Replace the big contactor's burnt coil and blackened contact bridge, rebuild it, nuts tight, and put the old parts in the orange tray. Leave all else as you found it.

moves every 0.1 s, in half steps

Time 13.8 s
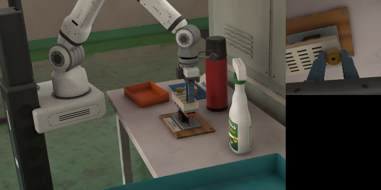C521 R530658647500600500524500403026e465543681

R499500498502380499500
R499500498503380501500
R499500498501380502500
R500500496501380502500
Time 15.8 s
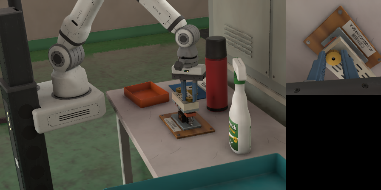C521 R530658646500600499404500528026e464542681

R503498501503382501500
R501498502503382501500
R501498502503380501500
R501498502501388502500
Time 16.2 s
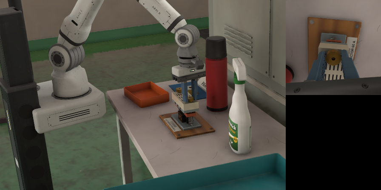C521 R530658646501600499415500448026e464542681

R501498502501426502500
hold
R500498500501494502500
hold
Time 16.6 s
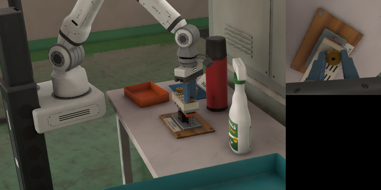C521 R530658646501600500436500423026e464542681

hold
R500498500501548502510
R500498500501594502507
R498498501501618502500
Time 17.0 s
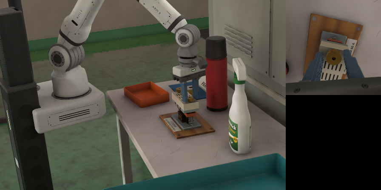C521 R530657646500600500411500455033e464542681

R498500501498618501500
R500500500498620501500
R500500500498620501500
R500500500500620500500
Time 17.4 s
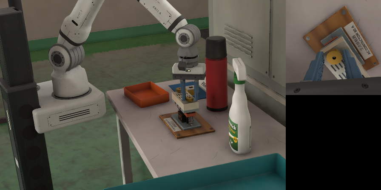C521 R530658646500600500407500536033e464543681

R500500500500620500500
R500500500500620500500
R500500500498620501500
R500500500498620501500
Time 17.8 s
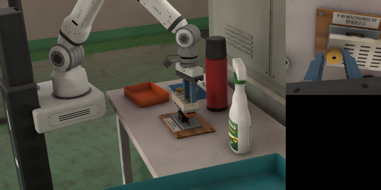C521 R530658646500600500464500593033e464543681

R500500500500618500500
R500500500499618498500
R500500500497620499500
R498500501498620501500
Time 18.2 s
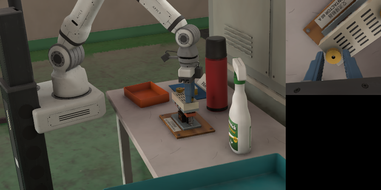C521 R530658646500600500545500589033e464542681

R500500500500620500500
R500500500500620500500
R500498500500620500500
R500500500500620500500
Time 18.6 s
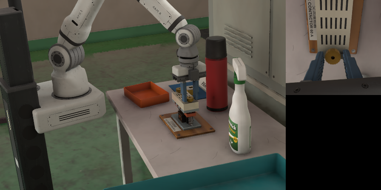C521 R530658646500600500597500526033e464543681

R500500500499620498500
R500500500497620499500
R500498500498618501500
R500500500500618500500
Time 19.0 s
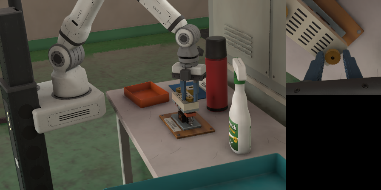C521 R530658646500600500584500446033e464543681

R500500500500620500500
R500500500499620498500
R500498500497620499500
R500500500498620501500
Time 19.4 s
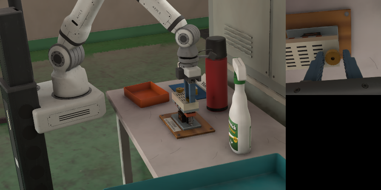C521 R530658646500600500516500401033e464542681

R500500500500612500500
R500500500500572500500
R500498500500530500500
R500498500
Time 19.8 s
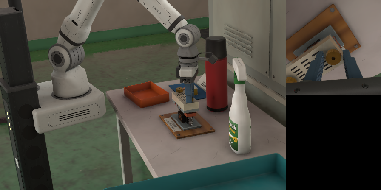C521 R530657646500600500473500404033e464543681

R500500500
R500500500500500500487
R500500500
hold
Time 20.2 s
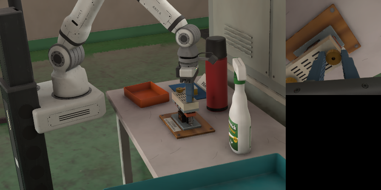C521 R530658646500600500473500404026e464543681

hold
R500500500500492500500
R500500500500452500492
R500500500500410500500
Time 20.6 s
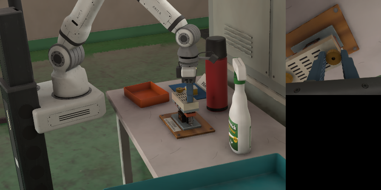C521 R530658646500600500494500400026e464543681

R499500498500386500500
R499500498502382499500
R499500498502380499500
R499500498503380501500
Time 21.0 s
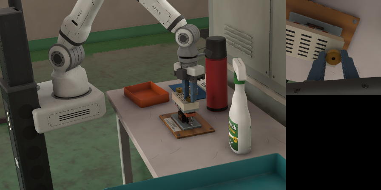C521 R530657647501600500569499428026e464542681

R501500497501380502500
R501500497501380502500
R501500497501380502500
R501500497501380502500
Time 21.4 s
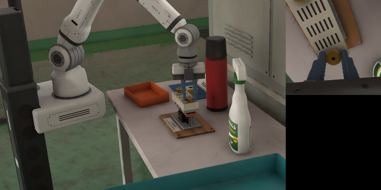C521 R530657647501600500600499503026e464542681

R503500496501380502500
R503500496501382502500
R503500496501382502500
R503500496501380502500
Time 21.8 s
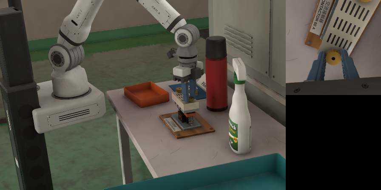C521 R529657647500600500565499576026e464542681

R503500496500380500500
R505500497500380500500
R505500497500380500500
R504500498500380500500
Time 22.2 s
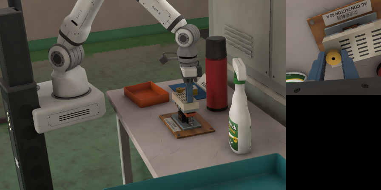C521 R529657646499600500486500599026e464542681

R504500500502380499500
R504500500502380499500
R504500500502380499500
R504500500502380499500
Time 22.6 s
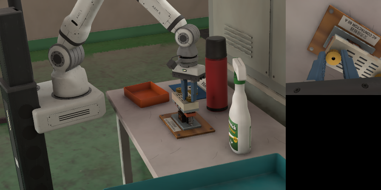C521 R530657646500600499417500556026e464542681

R503498501503380501500
R503498501503380501500
R503498501503382501500
R501496502503382501500
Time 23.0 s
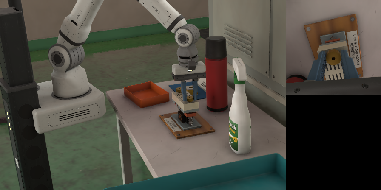C521 R530657646500600499403500477026e464542681

R501496502501380502500
R501494502501388502500
R501494502501426502500
hold
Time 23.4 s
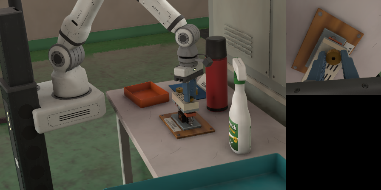C521 R530657646501600500436500423026e464542681

hold
hold
R500500500500500500500
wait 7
R500498500500546500510
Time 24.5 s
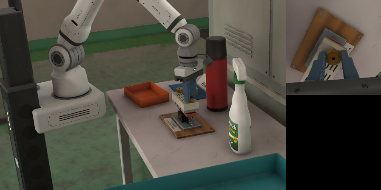C521 R530657646501600500436500423026e464542681

R500496500500592500507
R500496500500618500500
R498498501498620501500
R500500500498620501500
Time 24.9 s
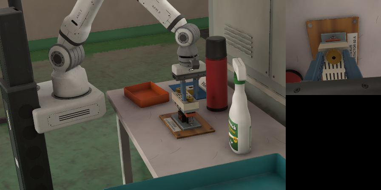C521 R530657646500600500401500484033e464542681

R500500500500620500500
R500500500500620500500
R500500500500620500500
R500500500500620500500
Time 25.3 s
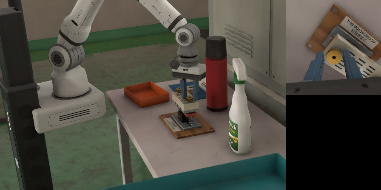C521 R530657646500600500422500563033e464542681

R500502500500620500500
R500502500498620501500
R500500500498618501500
R500500500500618500500
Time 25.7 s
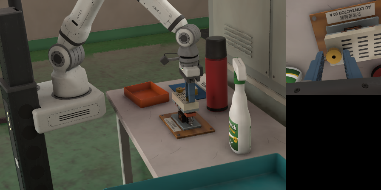C521 R530657646500600500494500600033e464542681

R498500501499620498500
R500500500500620500500
R501500502500620500500
R500500500500620500500
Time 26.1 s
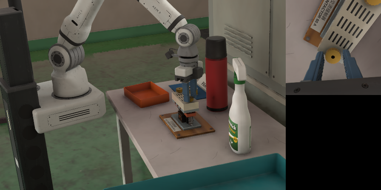C521 R530657646500600500570500571033e464542681

R500502500498620501500
R500500500498620501500
R500500500500620500500
R500500500499620498500
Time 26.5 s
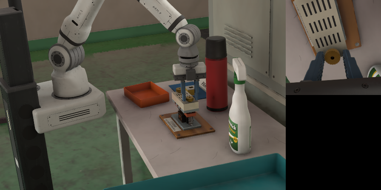C521 R530657646500600500600500495033e464543681

R500500500497618499500
R500500500498618501500
R500500500500620500500
R499500498499620498500
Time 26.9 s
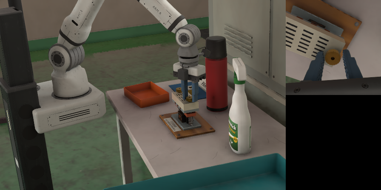C521 R530658646500600500563500423033e464543681

R500500500499620498500
R500500500500620500500
R500502500500612500500
R500502500498572501500
